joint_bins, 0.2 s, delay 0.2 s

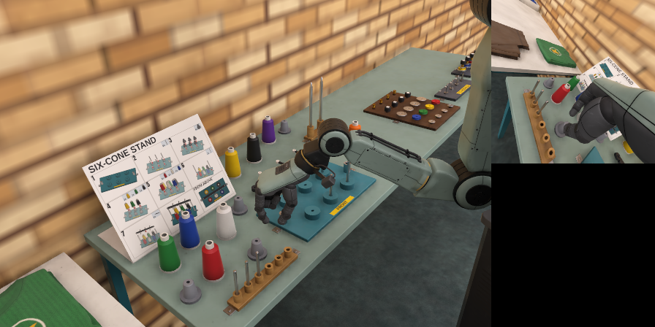R joints -62 -7 124 0 -76 0, 275 406 985, 5 7 -100, 46 88 8, 8, tips 19 36 149, 21 76 150, 8 52 90, -13 48 80. Torso joints 774. Base. Camera -505 753 1667, 80 -29 -52, -38 -92 -7

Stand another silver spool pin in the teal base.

118 131 110 121 143 139 19 128 128 128 128 128 128 128 128 128 128 128 128 128 128 128 128
